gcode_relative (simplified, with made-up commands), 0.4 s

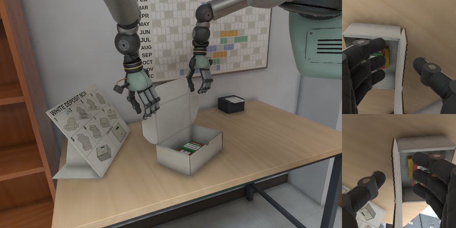R 568 -174 240, 0 15 -99, -100 -1 0, 34, tips 0 -27 145, 23 25 146, 0 25 146, -23 25 146. L 568 162 240, 0 -16 -99, 100 0 0, 34, tips 0 27 145, 23 -25 147, 0 -25 146, -23 -25 147. Base. Camera -8 697 511, 61 -71 -35, -77 -63 -6

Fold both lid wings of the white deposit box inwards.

T1 G91 G1 X7.8 Y-0.8 Z-7.4 A0.1 B1.9 C-1.0 S33.8
T2 G91 G1 X10.1 Y-4.6 Z-8.0 A-0.7 B1.9 C-1.0 S30.2
T2 M100 (thumb) 0.0 -2.9 -0.1
T2 M100 (index) 0.0 3.1 0.1
T2 M100 (middle) 0.0 2.9 -0.1
T2 M100 (ring) 0.0 3.1 0.1
